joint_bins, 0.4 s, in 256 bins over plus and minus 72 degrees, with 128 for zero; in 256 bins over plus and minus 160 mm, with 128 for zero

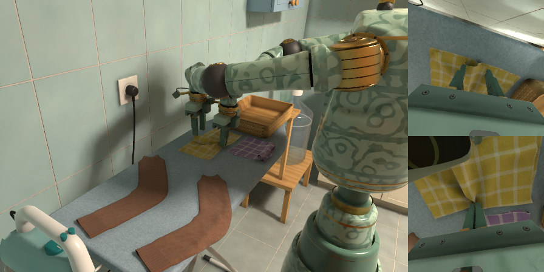R joints 83 -13 -107 63 107 -85 102, 442 115 901, 7 -1 -100, 4 -100 1, 2. L joints 80 19 -92 65 111 -95 -98, 551 121 922, -3 -2 -100, 11 -99 2, 43. Torso joints 388. Base. Camera -80 973 1416, 52 -73 -44, -81 -59 3

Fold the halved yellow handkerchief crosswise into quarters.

128 128 128 128 128 128 128 10 125 127 128 125 124 131 125 140 128 128 128 128
